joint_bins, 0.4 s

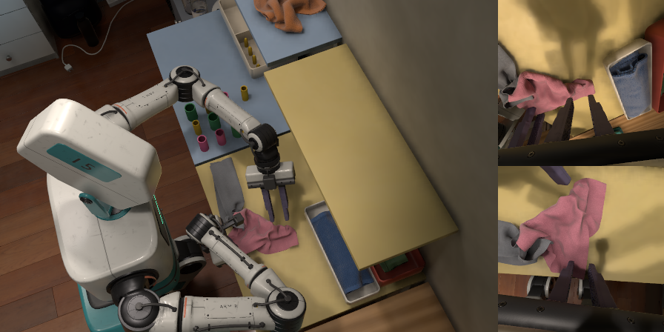R joints 80 21 -106 135 58 -90 121, 286 -65 16, 23 -2 -97, -7 -100 0, 30. L joints 72 28 -78 97 -90 69 -47, 441 -30 83, -6 -51 -86, 93 -34 14, 31. Torso joints 303. Base. Camera 267 -600 1515, 9 46 -88, 93 -35 -9

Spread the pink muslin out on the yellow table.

128 128 130 126 130 129 126 33 128 128 128 128 128 128 128 61 128 128 128 128
